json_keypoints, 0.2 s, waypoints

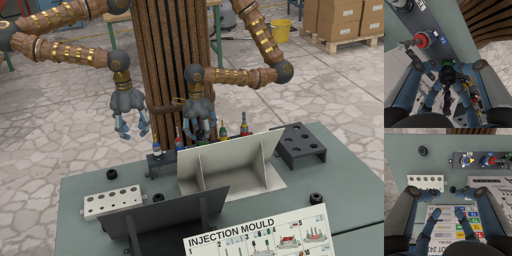R 450 -281 1127, 0 1 -100, 70 71 1, 58, tips 0 -39 179, 39 0 179, 0 39 179, -39 0 179. L 349 -2 981, 1 0 -100, -98 -22 -1, 46, tips 0 33 179, 33 -1 179, 0 -33 179, -32 0 179. Base. Camera 1718 -282 1884, -84 15 -53, 23 97 -10
{"right": {"points": [449.6, -282.1, 1247.3, 422.7, -308.8, 1127.0, 477.4, -253.6, 1127.6], "thumb": [0.0, -38.7, 178.9], "index": [38.7, 0.2, 179.1], "middle": [-0.2, 38.6, 178.9], "ring": [-39.0, -0.2, 179.2]}, "left": {"points": [347.2, -2.3, 1100.7, 316.5, -8.9, 980.3, 380.9, 5.4, 981.2], "thumb": [0.0, 33.0, 178.9], "index": [33.1, -1.3, 179.4], "middle": [-0.1, -32.5, 178.6], "ring": [-31.8, 0.0, 178.8]}, "base": [0.0, 0.0, 0.000]}

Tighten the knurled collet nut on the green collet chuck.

{"right": {"points": [449.9, -282.2, 1247.2, 423.0, -308.7, 1126.9, 477.6, -253.7, 1127.5], "thumb": [0.0, -38.7, 179.6], "index": [38.8, 0.2, 179.1], "middle": [-0.2, 38.5, 179.3], "ring": [-39.1, -0.2, 179.1]}, "left": {"points": [349.0, -1.7, 1100.6, 326.6, 5.2, 980.5, 372.7, -7.4, 980.7], "thumb": [0.0, 21.4, 172.8], "index": [13.5, 0.8, 169.3], "middle": [0.0, -16.1, 170.3], "ring": [-14.9, -0.1, 170.1]}, "base": [0.1, 0.1, 0.000]}
